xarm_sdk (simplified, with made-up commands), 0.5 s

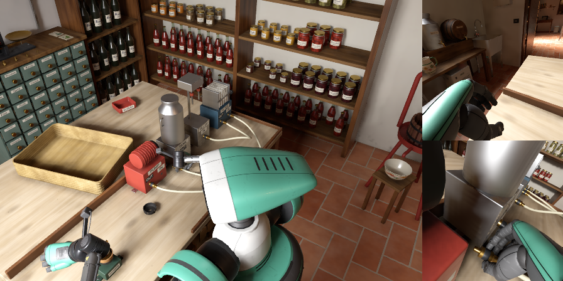R 621 -388 18, 29 -3 -96, 27 -96 11, 17, tips 16 27 125, 21 60 126, 4 57 126, -13 57 122, -27 55 109. L 507 303 219, 50 -23 -84, -60 -78 -14, 32, tips 15 -23 125, 21 -70 125, 4 -70 125, -12 -70 122, -27 -73 109. Base. Camera -273 563 1192, 47 -64 -61, -81 -59 0
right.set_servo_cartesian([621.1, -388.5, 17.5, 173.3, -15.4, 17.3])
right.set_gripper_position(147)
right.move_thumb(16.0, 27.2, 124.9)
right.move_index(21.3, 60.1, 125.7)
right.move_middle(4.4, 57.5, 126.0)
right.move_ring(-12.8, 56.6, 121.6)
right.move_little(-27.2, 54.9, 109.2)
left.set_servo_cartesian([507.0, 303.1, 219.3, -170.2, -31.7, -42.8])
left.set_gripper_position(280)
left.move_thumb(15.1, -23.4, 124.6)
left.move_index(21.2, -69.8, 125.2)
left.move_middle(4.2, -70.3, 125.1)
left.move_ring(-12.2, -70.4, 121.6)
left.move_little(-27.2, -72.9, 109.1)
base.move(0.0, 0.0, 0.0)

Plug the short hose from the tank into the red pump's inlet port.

right.set_servo_cartesian([620.2, -388.9, 13.9, 173.2, -15.2, 17.3])
right.set_gripper_position(0)
right.move_thumb(17.9, 54.7, 115.3)
right.move_index(20.1, 48.5, 121.2)
right.move_middle(4.3, 51.2, 122.4)
right.move_ring(-12.7, 54.5, 121.4)
right.move_little(-27.2, 55.5, 108.7)
left.set_servo_cartesian([508.1, 302.3, 219.1, -170.2, -31.6, -42.8])
left.set_gripper_position(284)
left.move_thumb(15.0, -23.5, 124.6)
left.move_middle(4.3, -70.6, 125.2)
left.move_little(-27.0, -73.2, 108.9)
base.move(-0.2, 0.1, 0.0)
